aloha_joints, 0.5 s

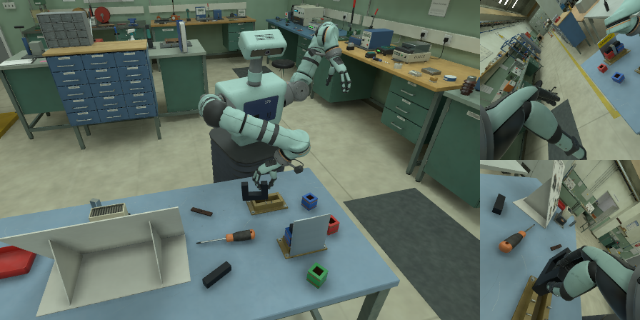R joints 113 49 -104 88 -127 143 -60, 487 -220 132, -3 -4 -100, -51 -86 5, 18, tips 14 25 104, 19 55 105, 4 56 105. L joints 30 144 22 121 153 -78 71, 347 208 381, 0 0 -100, -100 0 0, 81, tips 13 10 103, 18 -89 104, 3 -90 105. Torso joints 220. Base. Camera 1159 -682 778, -74 40 -55, 48 87 -1
[0.518, 2.519, 0.391, 2.120, 2.672, -1.354, 1.235, 1.00, 0.013, 0.010, 0.103, 0.018, -0.089, 0.104, 0.003, -0.090, 0.105, 1.969, 0.847, -1.807, 1.532, -2.210, 2.493, -1.053, 0.23, 0.014, 0.025, 0.104, 0.019, 0.055, 0.105, 0.004, 0.056, 0.105, 0.220, 0.000, 0.000, 0.000]

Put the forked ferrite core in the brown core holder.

[0.517, 2.519, 0.391, 2.120, 2.671, -1.354, 1.235, 1.00, 0.013, 0.010, 0.103, 0.018, -0.089, 0.104, 0.003, -0.090, 0.105, 2.009, 0.703, -1.804, 1.623, -2.230, 2.463, -1.047, 0.04, 0.017, 0.049, 0.095, 0.017, 0.036, 0.097, 0.004, 0.046, 0.101, 0.220, 0.000, 0.000, 0.000]
